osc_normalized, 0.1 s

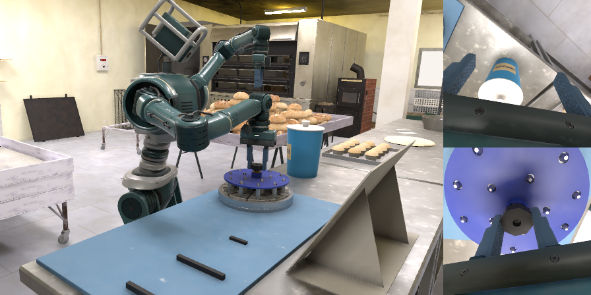R 412 -190 126, 1 1 -100, -99 12 -1, 38. L 356 217 375, 0 0 -100, 0 100 0, 110. Base. Camera 540 -1359 436, -20 96 -21, 98 21 3

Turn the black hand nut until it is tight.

[0.002, -0.006, 0.000, -0.001, -0.001, 0.032, 0.11, 0.000, 0.000, 0.000, 0.000, 0.000, 0.000, -1.00, 0.000, 0.000, 0.000]
